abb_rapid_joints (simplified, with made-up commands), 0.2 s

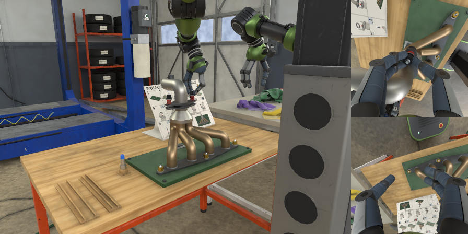R joints 3 -24 132 -42 -109 -96, 290 -301 321, 0 1 -100, 18 98 1, 62, tips 0 -40 145, 12 39 146, -12 39 147. L joints -40 45 37 23 -102 49, 528 -189 274, 17 2 -99, -98 -14 -17, 8, tips 0 12 144, 12 -12 146, -12 -13 146. Torso joints 829. Base. Camera -313 571 453, 76 -60 -25, -62 -78 -1
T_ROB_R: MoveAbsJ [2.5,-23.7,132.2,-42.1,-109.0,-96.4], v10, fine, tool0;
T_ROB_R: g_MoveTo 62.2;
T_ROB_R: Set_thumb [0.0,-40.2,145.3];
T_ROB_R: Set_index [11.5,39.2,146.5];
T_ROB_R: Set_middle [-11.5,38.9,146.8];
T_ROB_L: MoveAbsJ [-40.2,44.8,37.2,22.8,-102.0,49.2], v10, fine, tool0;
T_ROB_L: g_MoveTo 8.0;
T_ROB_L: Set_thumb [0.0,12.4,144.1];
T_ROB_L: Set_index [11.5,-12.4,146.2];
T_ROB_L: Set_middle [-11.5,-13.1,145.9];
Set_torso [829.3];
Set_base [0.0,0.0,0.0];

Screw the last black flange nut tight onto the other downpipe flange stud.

T_ROB_R: g_MoveTo 62.4;
T_ROB_R: Set_thumb [0.0,-40.5,145.3];
T_ROB_R: Set_index [11.5,39.0,146.8];
T_ROB_L: MoveAbsJ [-40.3,45.4,36.2,21.6,-102.9,46.1], v30, fine, tool0;
T_ROB_L: g_MoveTo 0.0;
T_ROB_L: Set_thumb [0.0,-7.4,134.3];
T_ROB_L: Set_index [11.5,5.1,138.4];
T_ROB_L: Set_middle [-11.5,3.3,139.0];
Set_base [-0.2,0.0,0.0];
